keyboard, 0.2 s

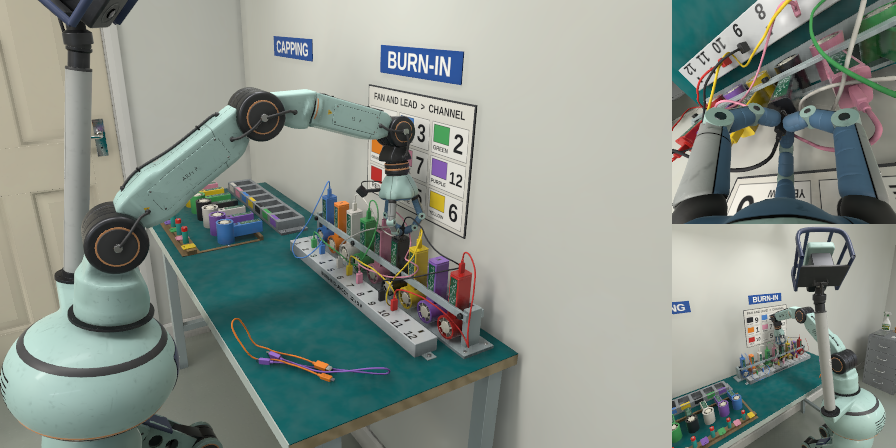R 159 512 1235, 8 99 -15, 49 9 87, 7, tips 0 -13 133, 7 4 128, -10 9 134. Base. Camera 683, 0 37 93, 100 1 0

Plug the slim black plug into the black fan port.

> a1 f1 s1 e3 x6
